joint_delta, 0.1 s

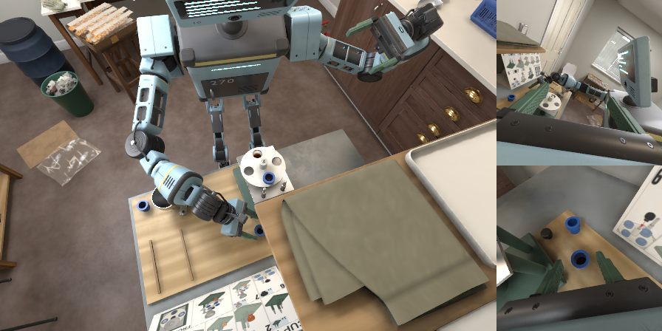R joints 94 21 -67 69 -93 55 -33, 663 -18 77, 25 66 -71, 94 -35 1, 62. L joints 49 64 36 119 -40 75 -2, 340 325 474, 31 -95 -7, -90 -31 31, 110. Torso joints 397. Base. Camera 849 -69 900, -46 7 -89, 17 99 0

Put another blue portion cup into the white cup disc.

R492482499474502491486500
